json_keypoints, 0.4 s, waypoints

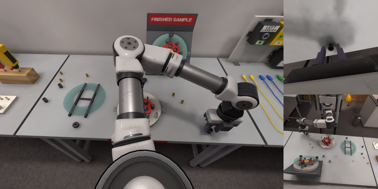R 498 -284 31, 0 0 -100, 1 -100 0, 34. Base. Head 3 50. Camera 247 4 549, 64 3 -77, 5 -100 0
{"arm": {"points": [497.9, -284.1, 151.3, 497.7, -257.2, 31.2, 498.0, -311.1, 31.3]}, "base": [0.0, 0.0, 0.000], "head": [0.046, 0.879]}

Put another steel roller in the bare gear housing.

{"arm": {"points": [498.0, -283.8, 149.9, 497.8, -274.0, 29.9, 497.9, -294.0, 29.9]}, "base": [-0.1, 0.2, 0.000]}
